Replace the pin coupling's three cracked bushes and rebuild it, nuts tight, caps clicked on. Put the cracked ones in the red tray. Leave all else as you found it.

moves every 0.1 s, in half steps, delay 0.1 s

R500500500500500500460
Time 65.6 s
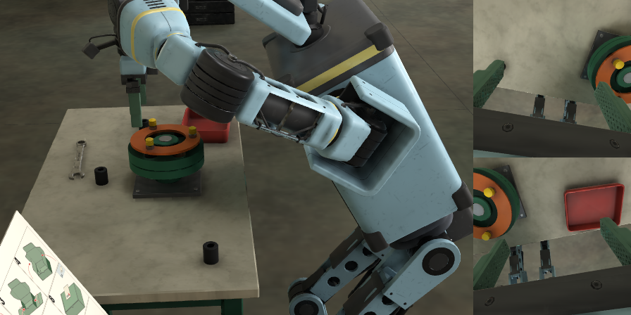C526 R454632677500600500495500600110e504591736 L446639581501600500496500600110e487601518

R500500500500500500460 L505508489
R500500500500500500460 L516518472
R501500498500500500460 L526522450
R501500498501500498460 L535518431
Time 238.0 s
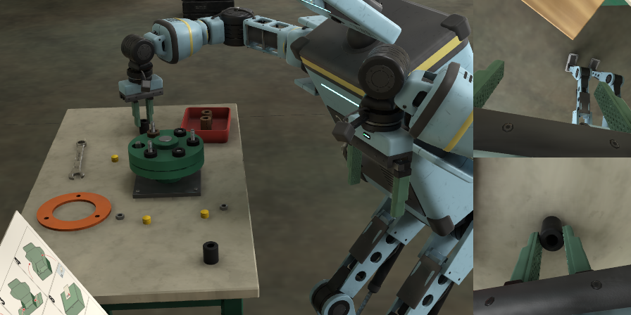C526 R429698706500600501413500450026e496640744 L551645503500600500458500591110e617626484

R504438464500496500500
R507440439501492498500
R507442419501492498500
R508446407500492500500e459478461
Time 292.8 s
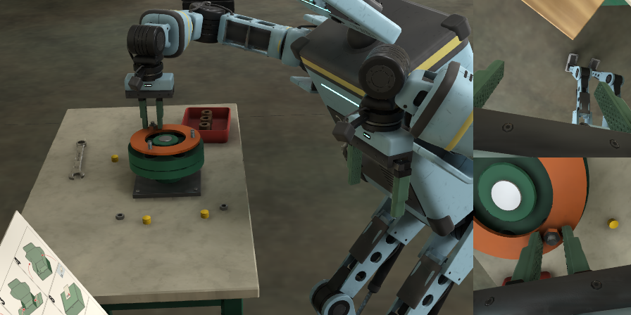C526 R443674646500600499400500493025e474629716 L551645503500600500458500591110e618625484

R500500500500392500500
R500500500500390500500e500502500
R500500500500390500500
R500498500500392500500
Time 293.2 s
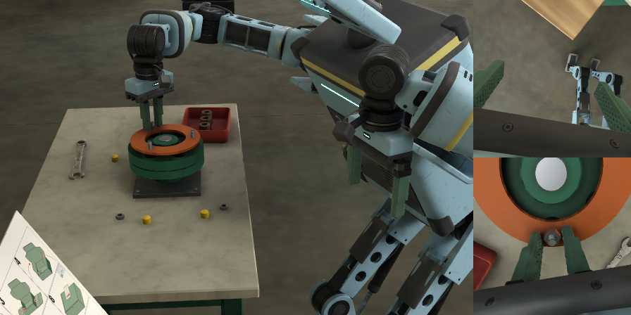C526 R443674646500600499436499423025e474629716 L551645503500600500458500591110e617625484

R500500500501392498500
R500500500500392500500e501500498
R500502500500392500500
R500500500500392500500
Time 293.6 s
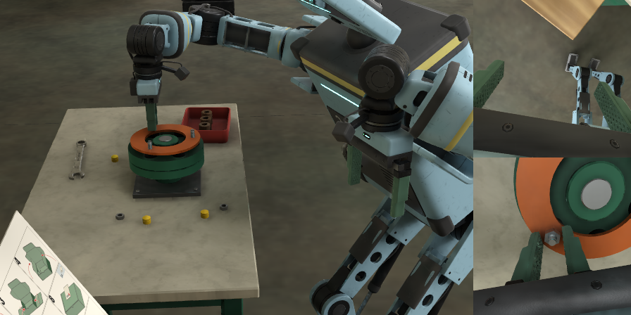C526 R443674646500600500511500401025e474630716 L551645503500600500458500591110e617625484

R500500500500398500500
R500500500500436500500e500500503
R500500500500476500500
hold
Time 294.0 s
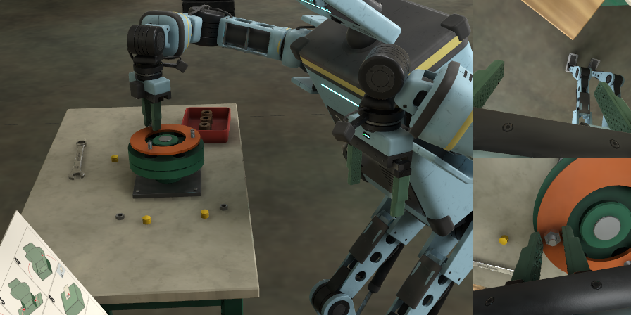C526 R443674646500600500564500423025e474631716 L551645503500600500458500591110e617625484

hold
R500500500500502500483
hold
hold
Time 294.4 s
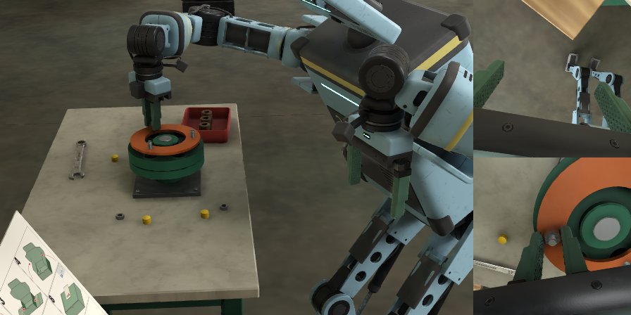C526 R443674646500600500564500423017e474631716 L551645503500600500458500591110e618625484

hold
R500500500500508500500
R500500500500546500500
R500500500500588500500e500496503
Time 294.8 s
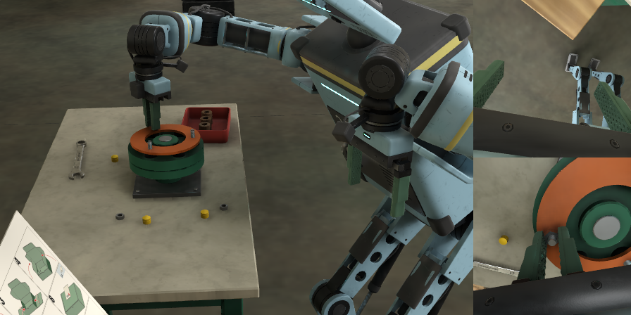C526 R443674646500600500559500420016e474631716 L551645503500600500458500591110e618625484

R500500500500608500500 Le497508498
R500500500500612500500
R500500500500614500500e503494500
R500500500500614500500
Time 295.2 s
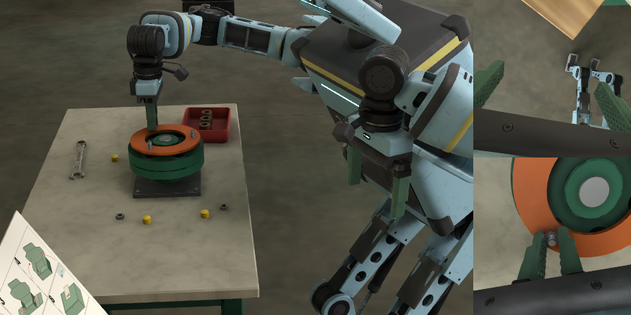C526 R443674646500600500485500401016e474631716 L551645502500600500458500591110e617626484

R500500500502614501500
R500500500502612501500e502496501
R500500500502612501500
R499500502502612501500e502494501
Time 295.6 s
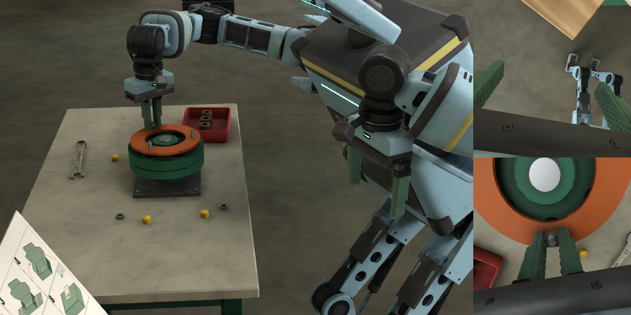C526 R443674646500600500416500445016e474629716 L551645503500600500458500591110e617626484

R499500502502614501500
R500500500502614501500e502494501
R500500500502612501500
R500500500502612501500e503488502
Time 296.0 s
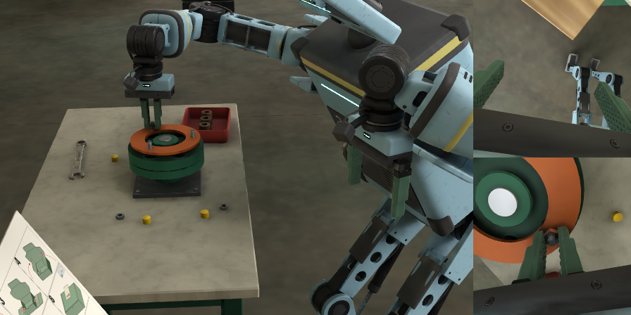C526 R443674646500600500403501526016e474629716 L551645503500600500458500591110e617626484

R500500500502614501500
R499500502502614501500
R499500502502614501500
R499500502502612501500e502494501
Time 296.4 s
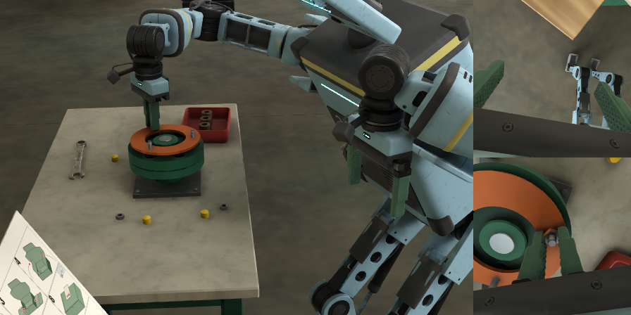C526 R443674646501600499455501589016e474627716 L551645503500600500458500591110e617626484

R500500500502612501500
R500500500502614501500
R500500500502614501500e503490502
R499500502502612501500
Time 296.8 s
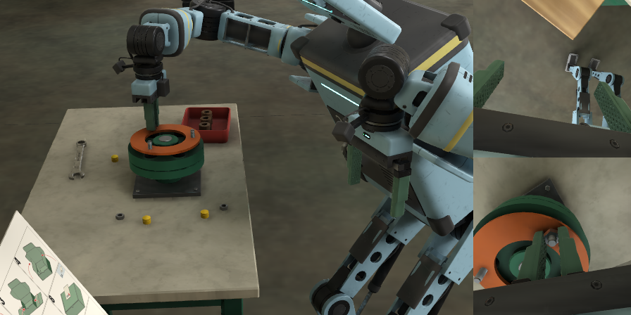C526 R443674646500600499536501593016e475627716 L551645503500600500458500591110e617626484

R499500502502612501500
R499500502502612501500e501490498
R500500500502612501500
R500500500502606501500
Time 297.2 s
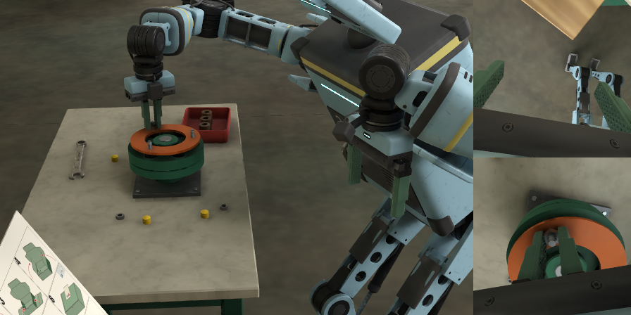C526 R443675646500600499593500536016e475625716 L551645503500600500458500591110e617626484

R500500500502566501500
R499500502502526501500
hold
hold
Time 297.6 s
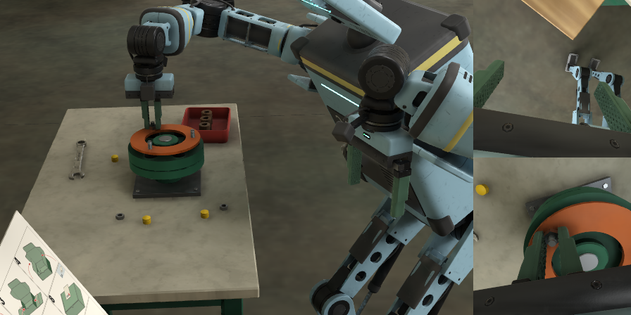C526 R443675646500600499600500496016e475624716 L551645503500600500458500591110e617626484

hold
hold
R500500500500500500510
R500500500500500500509
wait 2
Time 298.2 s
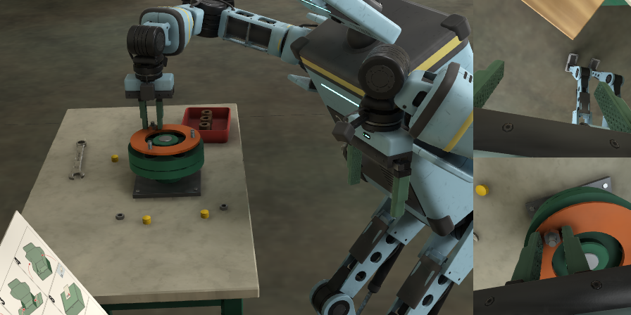C526 R443675646500600499600500496025e475625716 L551645503500600500458500591110e617626484

R500500500500474500500
R500500500500430500500e502496501
R500500500500398500500
R500498500500388500500
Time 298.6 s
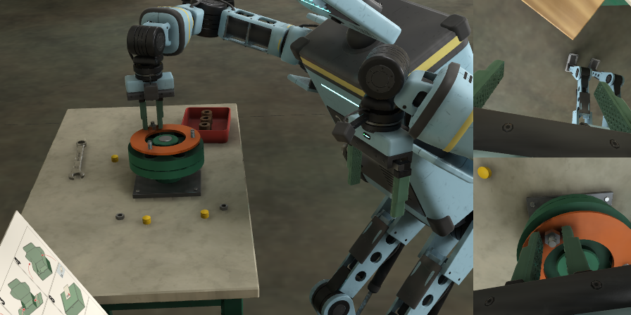C526 R443675646500600499596500529025e475624716 L551645503500600500458500591110e617626484

R500500500501388498500
R500500500501388498500e498504499
R500502500500386500500
R500500500500386500500
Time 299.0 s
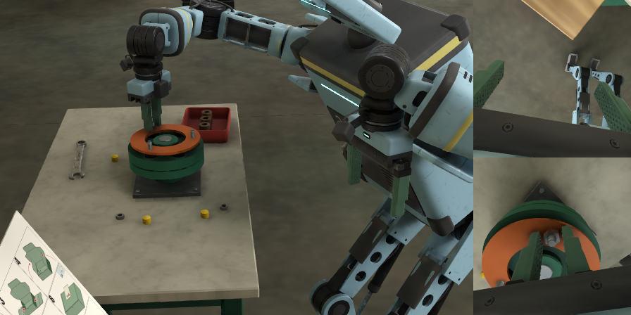C526 R443674646500600500542500591025e475626716 L551645503500600500458500591110e617626484

R500502500500388500500e500502500
R500500500500388500500
R500498500500388500500
R500500500500386500500
